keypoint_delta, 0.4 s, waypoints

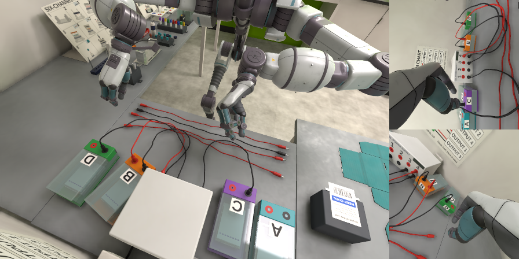R -260 465 502, -21 98 4, -35 -4 -94, 5, tips 22 40 153, 24 77 155, 9 55 93. L 163 480 368, 26 61 -75, 86 21 46, 5, tips 21 -40 153, 24 -76 155, 9 -54 93. Base. Camera 632, 3 78 62, 100 -4 0

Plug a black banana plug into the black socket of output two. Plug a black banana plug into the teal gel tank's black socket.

R564543538419461534416460525t500500500i500501500m500500499 L568508485578496564587499540t500500500i500500500m500499499 B500500500
